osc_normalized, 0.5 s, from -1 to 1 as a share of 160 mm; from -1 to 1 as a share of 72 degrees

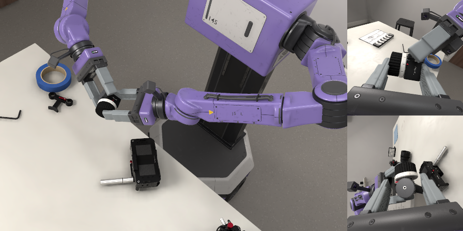R 570 -81 980, 27 91 -33, 20 -39 -90, 62. L 570 -51 972, 44 -82 -36, -88 -48 1, 60. Camera 1055 417 1840, -53 -30 -79, -65 75 14

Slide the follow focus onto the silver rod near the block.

[0.069, 0.004, 0.010, -0.001, 0.003, -0.006, -0.99, 0.000, 0.000, 0.000, 0.000, 0.000, 0.000, -0.07]
